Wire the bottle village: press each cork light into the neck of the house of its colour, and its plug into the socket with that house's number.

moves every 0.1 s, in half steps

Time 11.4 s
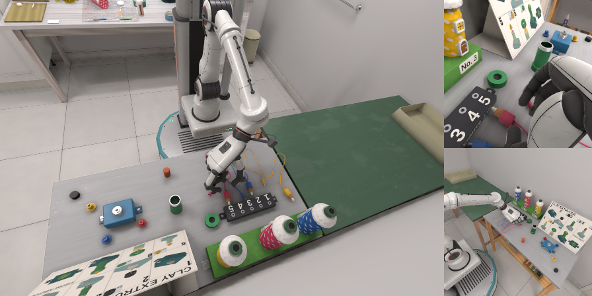C555 R524663318518591462410500456022t524536655i524598656m509562606r486557594l470556584e506577454

hold
hold
hold
hold
R502502496500514500500t500501500
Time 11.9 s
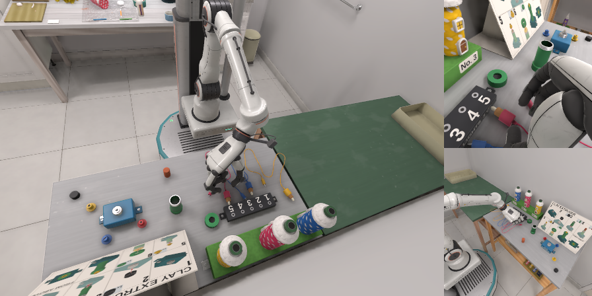C555 R524664318518591462410500456022t524536655i524598656m509562606r486557594l470556584e506578453

R505506489500526500500t500505499i500496499m500500498r500500499
R505512487500530500500t500503500i500498500m500500499r500501500
R504516488500530500500t500503499i500497499r500500499
R503524490500520500500t500508498i501492497m500500496r500500496l501500497
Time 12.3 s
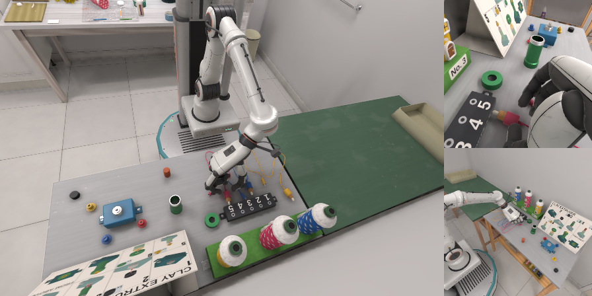C555 R525666316510591459403500476018t524539654i524595656m509562604r486557594l470556584e510579444

R501532492500508500500t500499500i500498500m500500501r500499500l501500500
R499528496500502500500t501503499i501495499m500500498r500501498l500500499
R500520500t500495502i499504502m500500503r500500502l500500502
R500510503500500500500
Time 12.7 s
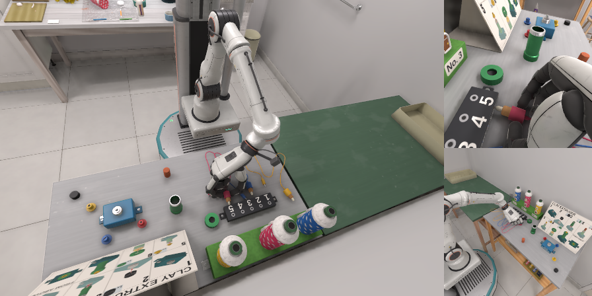C555 R525671314508591458402500480012t525543653i525591655m509561603r486557592l470556583e512580440

Rr500500502
Rt499495502i499504502
hold
Rt498495502i499504502
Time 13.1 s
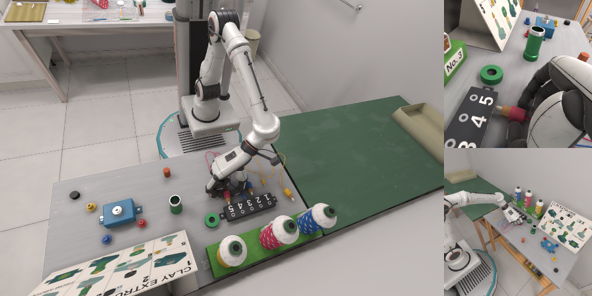C555 R525671314508591458402500480015t525541654i525593655m509561605r486557594l470556584e512580440

Rt499502502i500499502
R498504501t499505501i500497501
Ri500496501
R500504500i500495500
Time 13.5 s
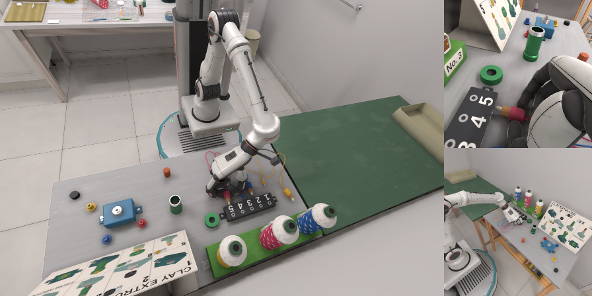C555 R525671314508591459402500480010t525544655i525591656m509561605r486557594l470556584e512580440

Ri500496500
Rt500502500i501495500
R498504501
Rt500500499i500499500
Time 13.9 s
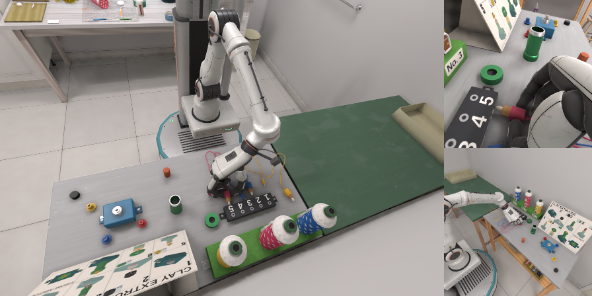C555 R525671314508591459402500480007t525545654i525587656m509561605r486557594l470556584e512580440

Rt500504498i500495498m500501497r500500497l501500498
Rt500508497i501492496m500500495r500500496l501501496
Rt500509497i501491496r500500496
Rm500500495r500500496l501501496
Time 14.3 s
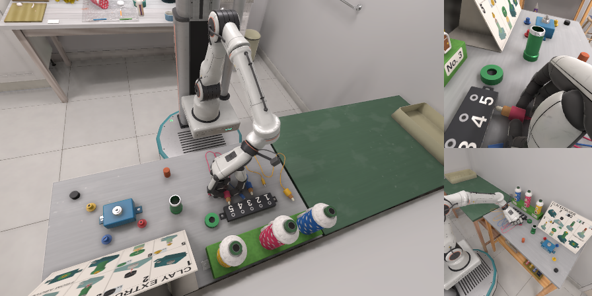C555 R525671314508591459402500480006t525546653i525585656m509562600r486557590l470556581e512580440

Rt500509497m500500496r500500496l501501497
R498498501m500500496r500500496l500501497
R498482501m500500496r500501496l500501497
R500462500500498503500t500507498i501493498m500500496r500501496l500501497
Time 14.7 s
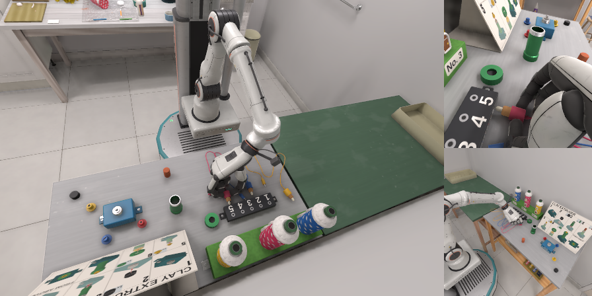C555 R525670314508591459402500480005t524547654i525585656m509562595r486557585l470558577e512580441

R504444495501490512500t501504499i501495499m500500496r499501496l500501497
R506436491505480521500i501496499m500501496r499501497l500501497
R510438490506476525500r499501497
R512442489504474527500t501505498i501494497m500502498r500502498l500501498
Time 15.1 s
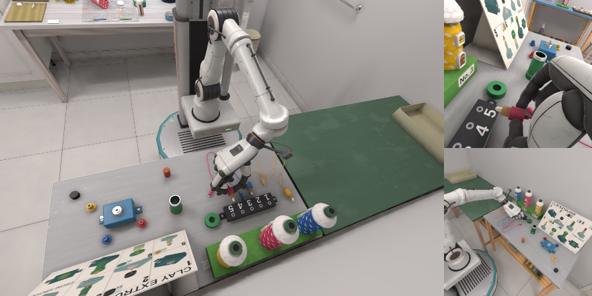C555 R526659313502592461405490470006t525546654i525586657m509562591r486558581l469559574e511580443

R511446488505474528500t500506498
R511448488507474527500t500507498i501493497r500502499
R512450486504476527500t500508497i501492496
R511454485503476525500t501509497i501491496
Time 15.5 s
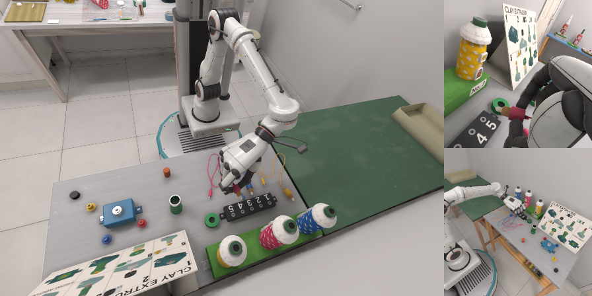C555 R528646310488593465418471450007t524546654i525585656m509564589r486560579l469560572e512580443

R513454484504474527500
R514456485504474527500t501510497
R514458485504476527500
R513460484506476525500
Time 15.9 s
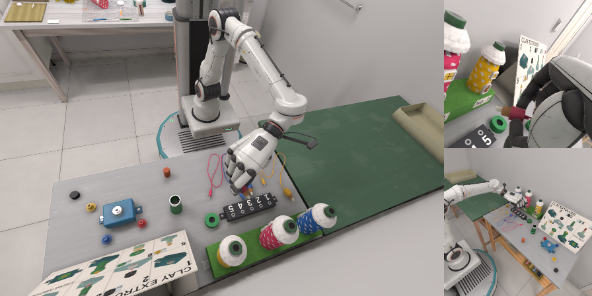C555 R530638307478591466434460436006t524547654i525585656m509564589r486561579l469560572e513580443

R513460484506474525500
R514460485503474525500
R516462484503474525500
R516464484504474527500
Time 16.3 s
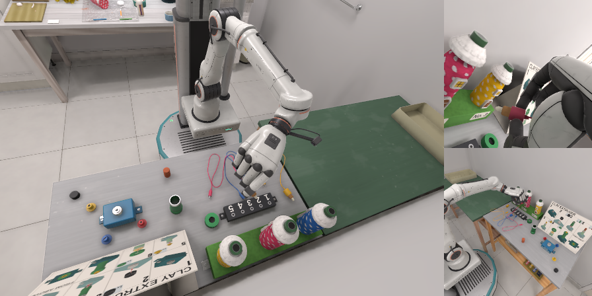C555 R533628303465586464460451423006t524547654i525585656m509564589r486561579l469560572e513580443

R515464482504474527500
R515464482504474524500
R515466482504476524500
R515466482503474525500
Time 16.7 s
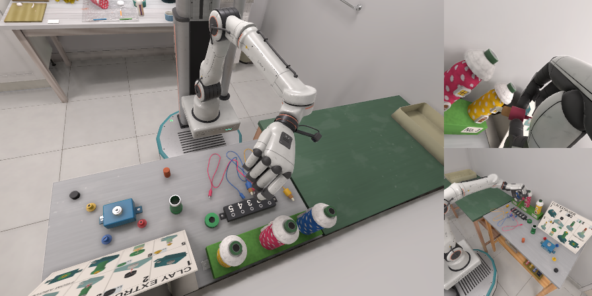C555 R536620298455580460485449415006t524547654i525585656m509564589r486561579l469560572e513580443

R515470482504474527500
R515468482504474527500
R516470481504474524500
R515470482504474524500
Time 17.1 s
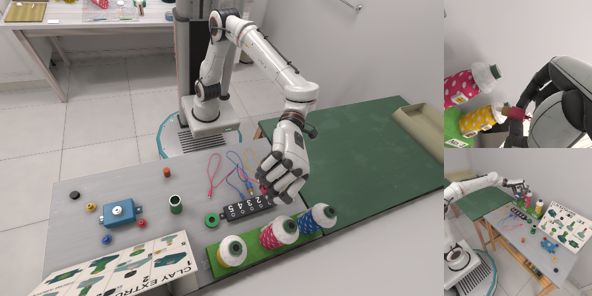C555 R540613294448572454512453413006t524547654i525585656m509564589r486561579l469560572e513580443

R515472482503474525500
R516472481503474525500
R515474480506474525500
R515476480506474525500
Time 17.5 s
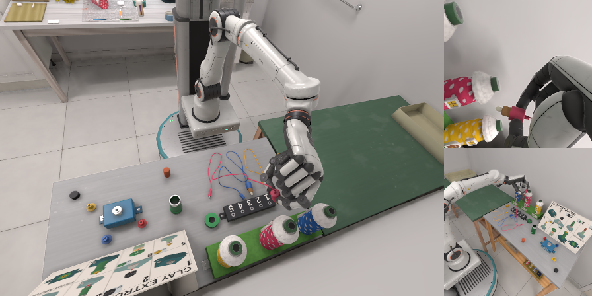C555 R543607289444563446538462416006t524547654i525585656m509564589r486561579l469560572e513580442

R515476480503474525500
R515476480503474525500
R514478478504474524500
R514482478504474524500
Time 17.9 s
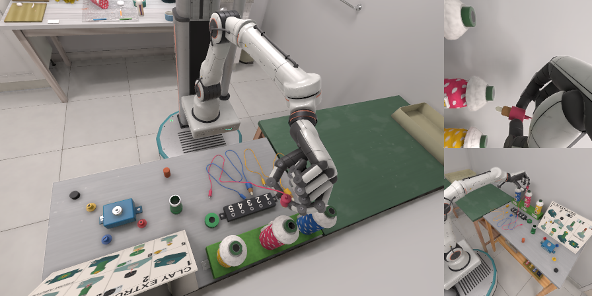C555 R547602284443554438560475424006t524547654i525585656m509564589r486561579l469560572e514580439

R514484478506474525500
R516486477506474525500
R516490474504474524500
R514496471503476522500
